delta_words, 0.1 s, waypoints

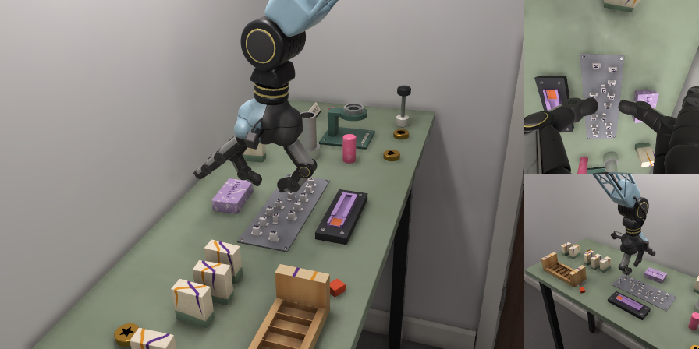R -26 516 906, -10 99 4, -92 -11 38, 31, tips 0 -34 157, 30 123 158, 0 21 160, -30 123 158. Camera 606, -3 48 88, 100 7 0

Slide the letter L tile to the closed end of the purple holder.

R left 15 down 40 near 5 ccw 2 tipleft 1 close 11t500510501i500502499m500497500r500502499
